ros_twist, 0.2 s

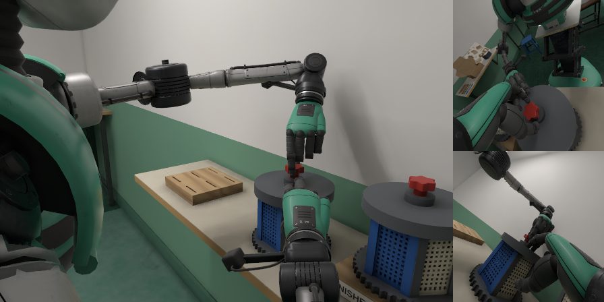R 502 25 119, 48 68 -55, 31 46 83, 70, tips 15 4 125, 24 89 125, 7 89 125, -10 40 66, -21 39 59. L 561 108 186, -1 1 -100, 68 73 0, 29, tips 15 -16 124, 15 -77 125, 6 -44 72, -10 -40 62, -22 -39 56. Base. Camera 153 -441 413, 39 88 -28, 91 -41 -1

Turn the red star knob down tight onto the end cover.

right_twist: {linear: {x: 0.000, y: 0.000, z: 0.000}, angular: {x: 0.00, y: 0.00, z: 0.00}}
right_gripper: {position: 0.055}
right_thumb: {thumb_x: 0.000, thumb_y: 0.000, thumb_z: 0.000}
right_index: {index_x: 0.000, index_y: 0.000, index_z: 0.000}
right_middle: {middle_x: 0.000, middle_y: 0.000, middle_z: 0.000}
right_ring: {ring_x: 0.000, ring_y: 0.000, ring_z: 0.000}
right_little: {little_x: 0.000, little_y: 0.000, little_z: 0.000}
left_twist: {linear: {x: -0.002, y: -0.002, z: -0.007}, angular: {x: 0.03, y: -0.04, z: 1.93}}
left_gripper: {position: 0.029}
left_thumb: {thumb_x: 0.000, thumb_y: 0.000, thumb_z: 0.000}
left_index: {index_x: 0.000, index_y: 0.000, index_z: 0.000}
left_middle: {middle_x: 0.000, middle_y: 0.000, middle_z: 0.000}
left_ring: {ring_x: 0.000, ring_y: 0.000, ring_z: 0.000}
left_little: {little_x: -0.001, little_y: 0.000, little_z: 0.005}
cmd_vel: {linear: {x: 0.000, y: 0.000}, angular: {z: 0.00}}
